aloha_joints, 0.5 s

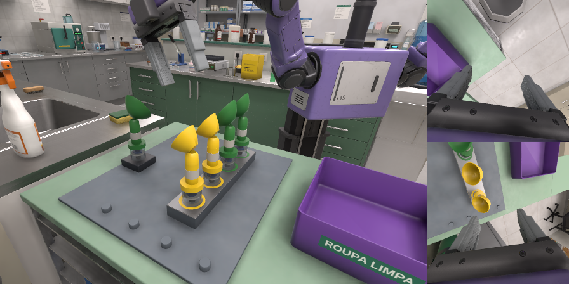R joints 147 26 -67 53 88 -127 23, 410 -636 309, 27 30 -91, 62 67 41, 70. L joints 152 13 56 91 1 -100 86, 423 18 282, 0 0 -100, 0 100 0, 94. Torso joints 733. Base. Camera 810 -666 371, -88 19 -44, 20 98 4
[2.650, 0.221, 0.984, 1.592, 0.010, -1.746, 1.505, 1.00, 2.571, 0.446, -1.170, 0.919, 1.537, -2.216, 0.397, 0.75, 0.733, 0.000, 0.000, 0.000]

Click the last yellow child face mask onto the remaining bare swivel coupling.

done
